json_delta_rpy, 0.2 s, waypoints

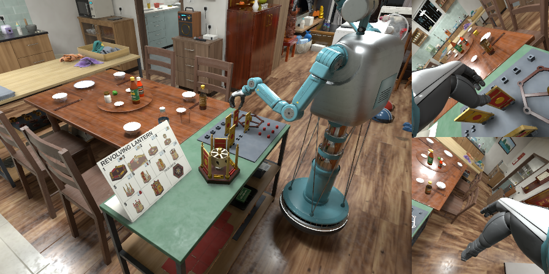R 460 -109 691, 0 0 -100, 100 0 0, 96, tips 15 -12 123, 21 106 124, 4 106 125. L 503 356 165, 5 2 -100, -95 -29 -6, 26, tips 15 -27 125, 21 -67 125, 4 -68 125. Base. Camera -550 1433 927, 65 -51 -55, -62 -79 0

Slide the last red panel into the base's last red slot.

{"right": {"position": {"x": 0.0, "y": 0.1, "z": 0.0}}, "left": {"position": {"x": -0.1, "y": 0.2, "z": -3.5}, "rotation": {"roll": -0.1, "pitch": 0.0, "yaw": 0.1}, "grip": 0.25, "thumb": {"thumb_x": 0.1, "thumb_y": -2.9, "thumb_z": 0.0}, "index": {"index_x": 0.0, "index_y": 1.5, "index_z": 0.0}, "middle": {"middle_x": 0.0, "middle_y": 2.0, "middle_z": 0.0}}, "base": {"forward": -0.1, "left": 0.2, "turn_left": 0.0}}
